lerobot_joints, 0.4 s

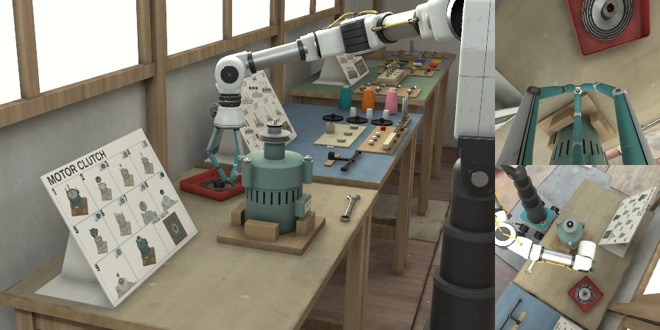R joints 73 43 -88 59 -96 75 -5, 636 -317 97, 0 0 -100, -93 -37 0, 12, tips 0 -11 199, 11 7 199, -11 7 199. Torso joints 407. Base. Camera 59 1417 696, 28 -91 -29, -96 -29 1
{"j1.pos": 73.1, "j2.pos": 43.3, "j3.pos": -87.5, "j4.pos": 59.0, "j5.pos": -96.3, "j6.pos": 74.8, "j7.pos": -5.5, "grip.pos": 7, "thumb_x.pos": 0.0, "thumb_y.pos": -11.5, "thumb_z.pos": 198.7, "index_x.pos": 11.2, "index_y.pos": 6.8, "index_z.pos": 198.8, "middle_x.pos": -10.8, "middle_y.pos": 6.8, "middle_z.pos": 198.9, "t1.pos": 406.8, "forward.pos": 0.0, "left.pos": 0.0, "turn_left.pos": 0.0}

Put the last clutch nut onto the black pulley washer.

{"j1.pos": 75.8, "j2.pos": 44.7, "j3.pos": -87.2, "j4.pos": 61.9, "j5.pos": -95.9, "j6.pos": 78.0, "j7.pos": -12.7, "grip.pos": 0, "thumb_x.pos": 0.0, "thumb_y.pos": -1.4, "thumb_z.pos": 195.0, "index_x.pos": -1.7, "index_y.pos": -0.7, "index_z.pos": 193.8, "middle_x.pos": 2.4, "middle_y.pos": -1.1, "middle_z.pos": 193.7, "t1.pos": 406.7, "forward.pos": 0.0, "left.pos": -0.1, "turn_left.pos": 0.0}
